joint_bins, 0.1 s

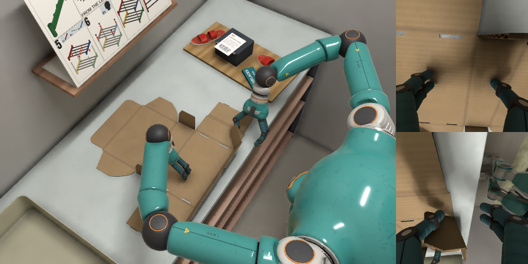R joints 80 84 -64 121 -76 61 49, 410 -183 38, -6 43 -90, -100 -5 5, 65, tips 0 -41 146, 12 41 147, -12 41 146. L joints 100 44 -74 79 -88 77 58, 570 62 20, -1 -16 -99, 100 4 -2, 106, tips 0 62 145, 12 -61 147, -12 -60 147. Torso joints 408. Base. Camera 121 565 1195, 32 -47 -82, -83 -56 0

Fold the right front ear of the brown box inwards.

132 122 128 125 125 131 134 134 128 128 128 128 128 128 128 128 128 128 128 128 128 128 128 128 183 128 128 128 128 128 128 128 128 128 128 128 128 128
